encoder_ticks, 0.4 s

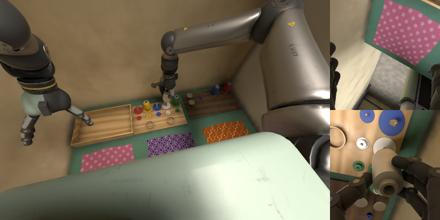R joints 103 26 -114 100 -68 6 144, 531 -116 954, 4 2 -100, 94 34 4, 37, tips 0 -25 144, 23 18 145, 0 30 147, -23 17 145. L joints 153 33 -138 134 -77 47 -88, 314 288 1148, -31 29 -91, 25 -89 -37, 126, tips 0 76 145, 23 -74 147, 0 -74 147, -23 -74 147. Torso joints 777. Base. Head -12 60. Camera 118 -14 1489, 49 -10 -87, -21 -98 0
3220,2339,752,3186,1272,2121,3683,37,0,-25,144,23,18,145,0,30,147,-23,17,145,3785,2423,482,3578,1175,2587,1048,126,0,76,145,23,-74,147,0,-74,147,-23,-74,147,777,0,0,2048,1912,2730

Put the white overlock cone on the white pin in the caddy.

3208,2337,748,3180,1279,2112,3680,22,0,-12,140,23,16,144,0,12,142,-23,16,144,3785,2423,482,3578,1175,2587,1049,126,0,76,145,23,-74,147,0,-74,147,-23,-74,147,777,0,0,2048,1912,2729
